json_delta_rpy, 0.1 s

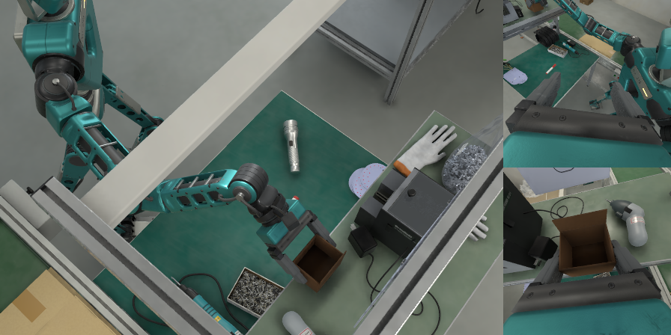R 589 -659 1159, 57 -58 -58, -71 -70 0, 84. L 371 75 1318, -21 -83 -52, -96 26 -3, 94. Camera 442 -992 2269, 3 44 -90, 100 -8 0

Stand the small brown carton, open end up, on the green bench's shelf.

{"right": {"position": {"x": 5.0, "y": -4.6, "z": -6.4}, "grip": 0.87}}
